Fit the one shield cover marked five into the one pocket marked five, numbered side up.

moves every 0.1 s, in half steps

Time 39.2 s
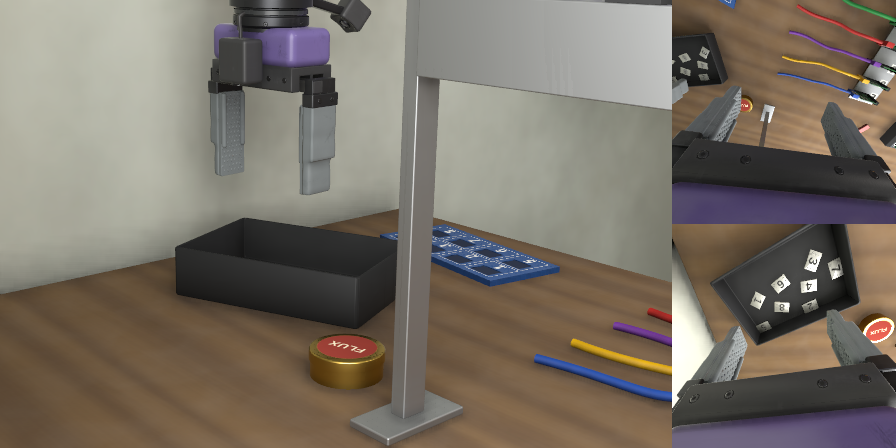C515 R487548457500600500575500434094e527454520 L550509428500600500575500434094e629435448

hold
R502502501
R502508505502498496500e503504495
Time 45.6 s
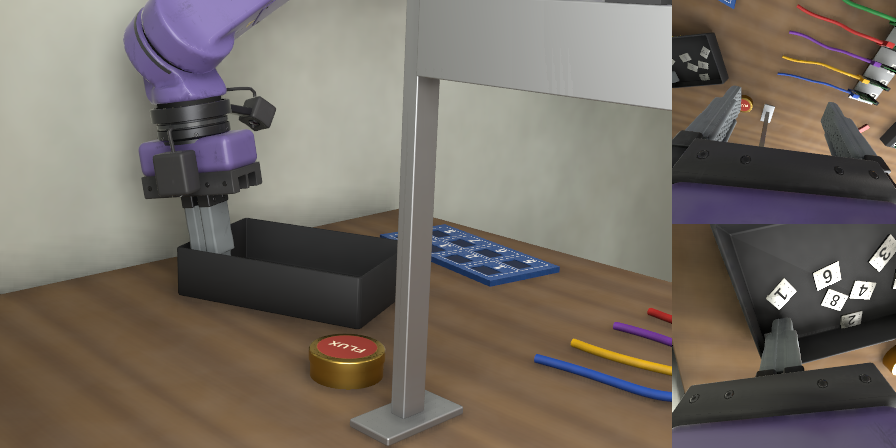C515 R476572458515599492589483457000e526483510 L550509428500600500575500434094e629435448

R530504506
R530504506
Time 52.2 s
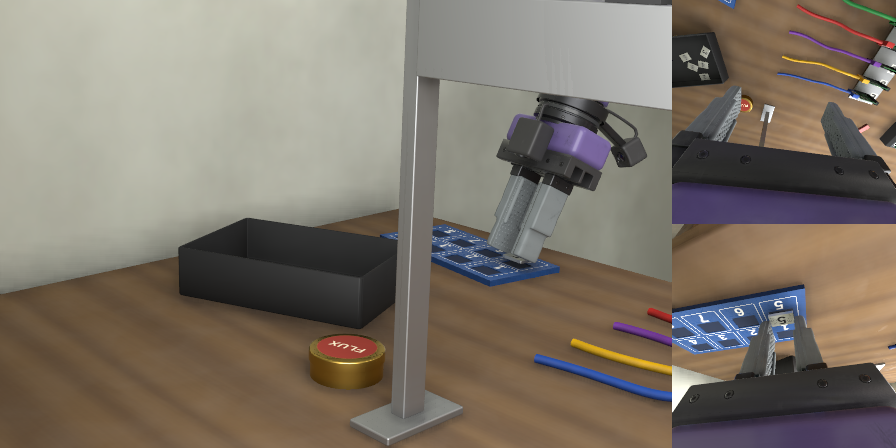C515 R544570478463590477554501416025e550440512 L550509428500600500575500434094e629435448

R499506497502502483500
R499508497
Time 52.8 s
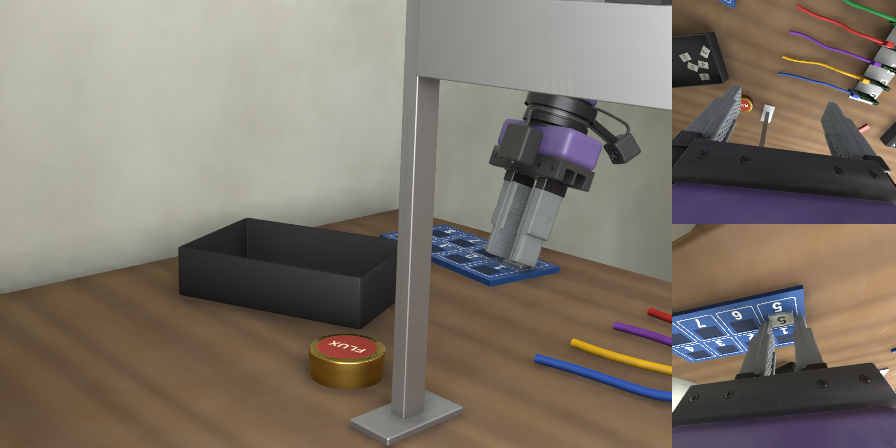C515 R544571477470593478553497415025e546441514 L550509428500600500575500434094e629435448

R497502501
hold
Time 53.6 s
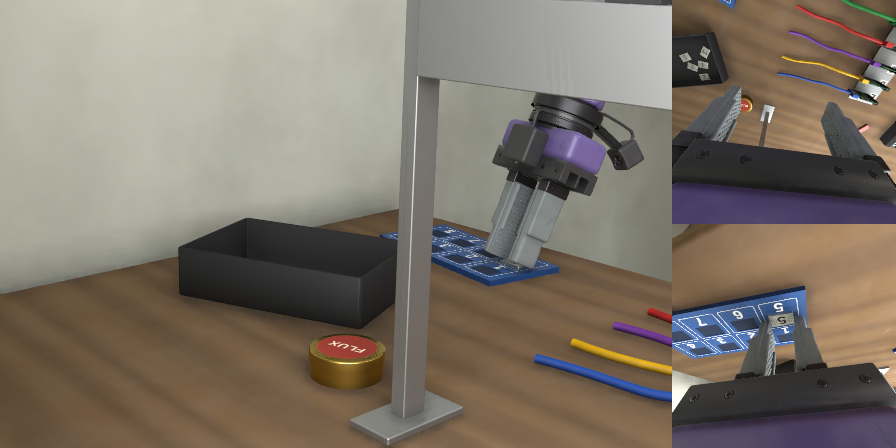C515 R544571477465591478553500415025e548441512 L550509428500600500575500434094e629435448

hold
hold
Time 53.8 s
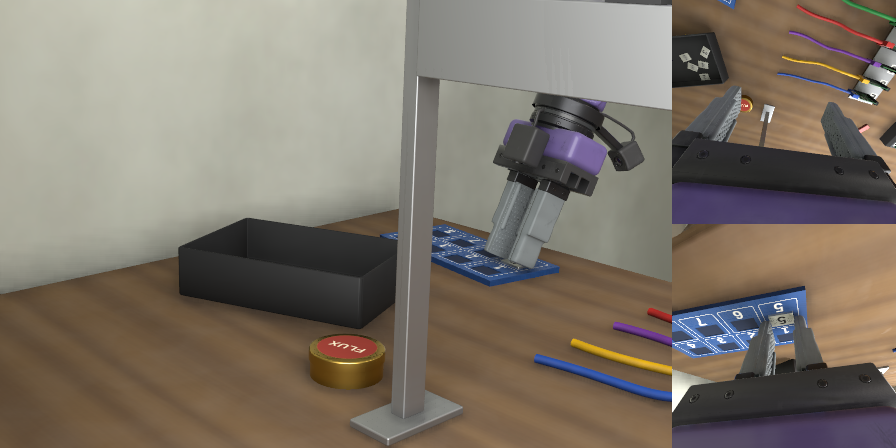C515 R544571477465591478553500415025e548441511 L550509428500600500575500434094e629435448

hold
R500502500
R500500500502500501513
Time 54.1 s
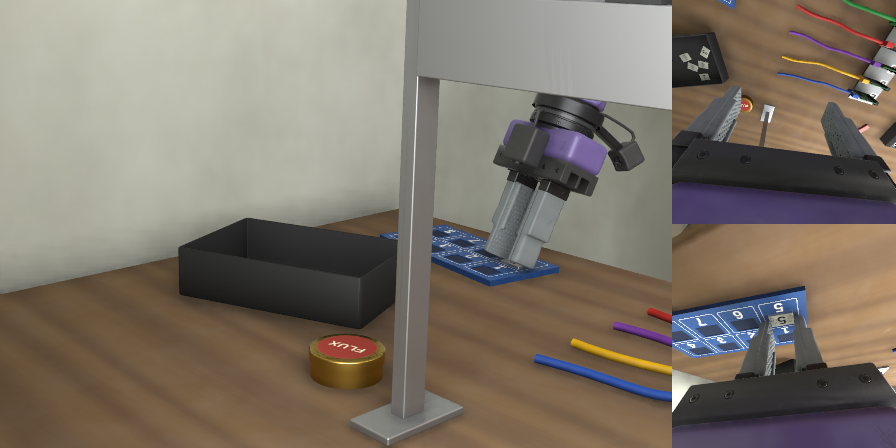C515 R544571477465591478553500415030e548441511 L550509428500600500575500434094e629435448

hold
hold
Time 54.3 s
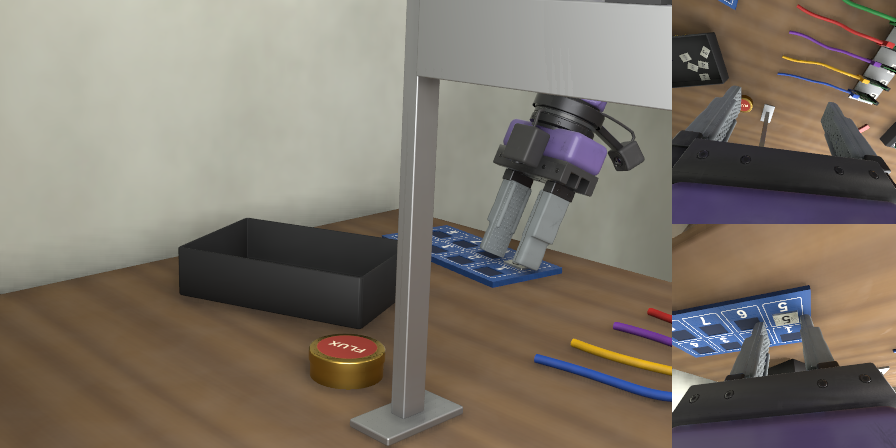C515 R544571477465591479553501415038e549441511 L550509428500600500575500434094e629436448

R500500500500500500500
hold
hold
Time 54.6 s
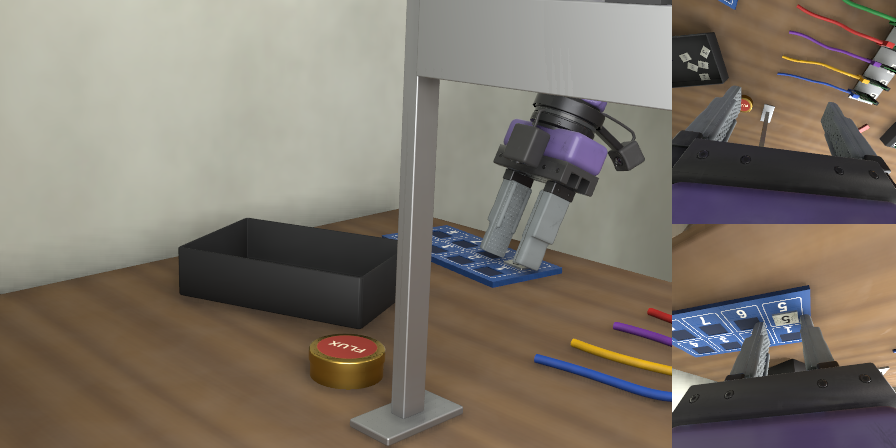C515 R544571477465591479553501415038e549441511 L550509428500600500575500434094e629435448

hold
R500490500
R500476500
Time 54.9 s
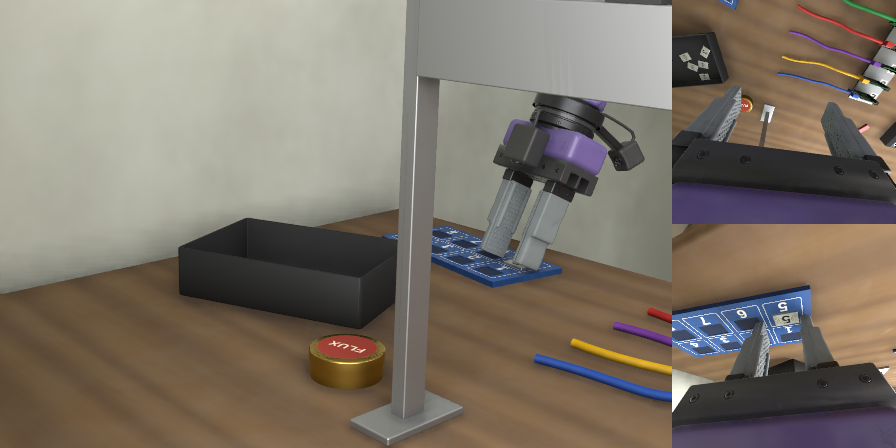C515 R544571477465591479553501415038e549441511 L550509428500600500575500434094e629435448

R504450502
R508430506
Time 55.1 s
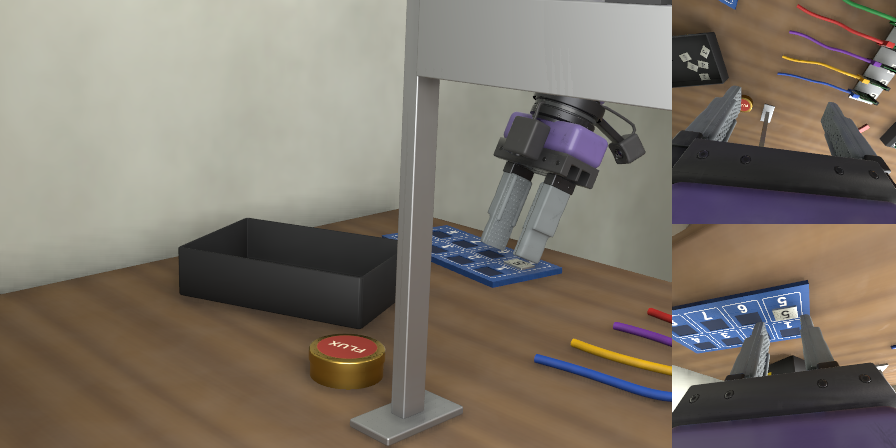C515 R544568477465591479553501415038e550439513 L549509428500600500575500434094e629435448

R515412510
R519406511
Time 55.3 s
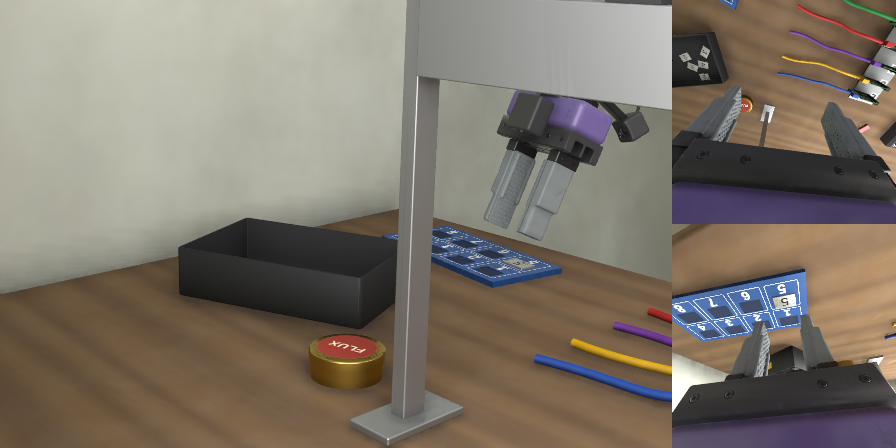C515 R544564478465591479553501415038e552433518 L549509428500600500575500434094e629436448

R519418511
R513438509
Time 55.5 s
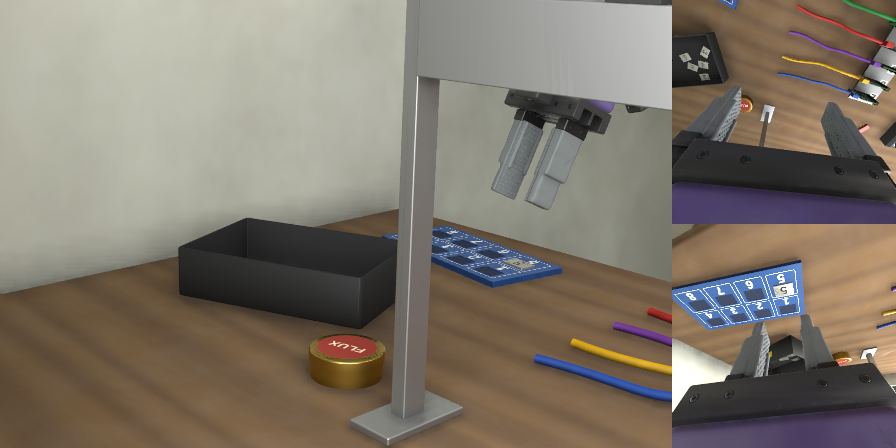C515 R546556479465591478553501415038e554428524 L550509428500600500575500434094e629436448

R508462506
hold
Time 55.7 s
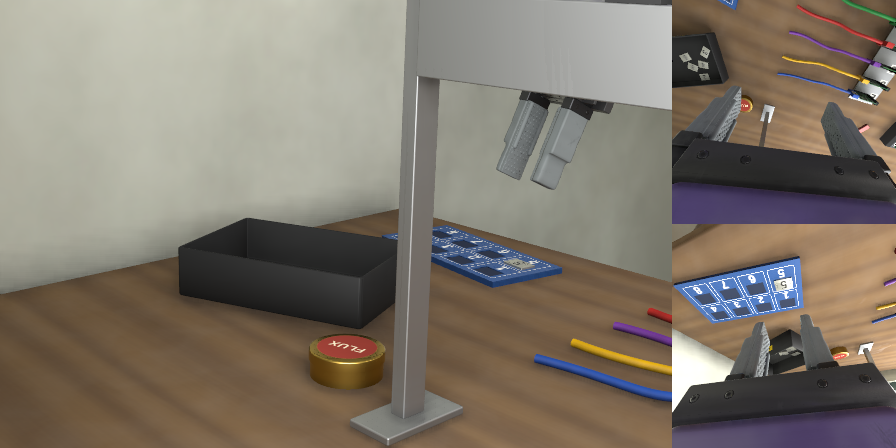C515 R547551480465591478553501415038e554426527 L550509428500600500575500434094e629436448

hold
hold
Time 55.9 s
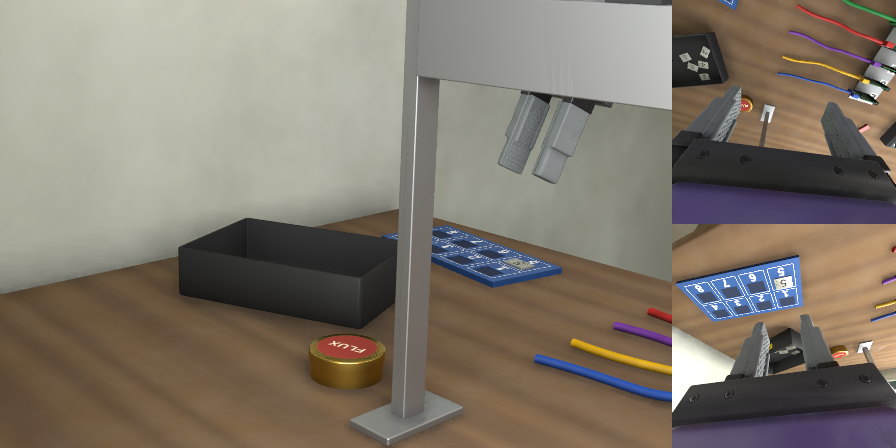C515 R547550480465591479553501415038e554425528 L550509428500600500575500434094e629435448

hold
hold
